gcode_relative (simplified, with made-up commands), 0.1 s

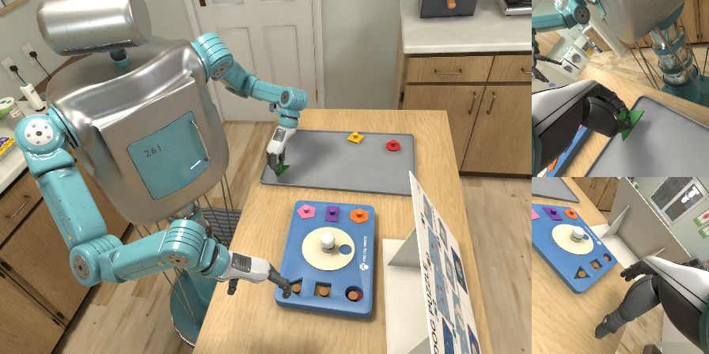R 542 -74 162, 0 0 -100, 70 71 0, 96, tips 15 -12 123, 21 106 124, 4 106 125. L 197 300 62, 0 0 -100, -27 96 0, 8, tips 16 -36 124, 23 -59 125, 6 -59 124. Base. Camera 931 -263 883, -60 41 -68, 66 74 -14

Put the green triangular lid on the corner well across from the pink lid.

T2 G91 G1 X21.0 Y-9.3 Z5.0 A-0.2 B0.0 C0.7 S0.0
